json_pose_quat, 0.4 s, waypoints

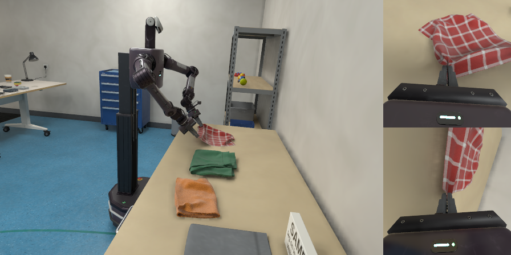R 440 -220 863, 66 23 -71, 64 30 70, 2. L 444 38 861, 63 -22 -75, -32 -95 1, 2. Base. Camera 584 -1842 1417, -11 95 -29, 99 13 6
{"right": {"position": [0.440, -0.220, 0.863], "rotation": [0.231, 0.508, 0.773, 0.304], "gripper": 0.002}, "left": {"position": [0.444, 0.038, 0.861], "rotation": [0.063, 0.922, -0.149, 0.351], "gripper": 0.002}, "base": [0.000, 0.000, 0.000]}

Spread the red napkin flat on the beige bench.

{"right": {"position": [0.398, -0.222, 0.840], "rotation": [0.219, 0.512, 0.769, 0.314], "gripper": 0.000}, "left": {"position": [0.402, 0.037, 0.839], "rotation": [0.038, 0.932, -0.111, 0.343], "gripper": 0.000}}
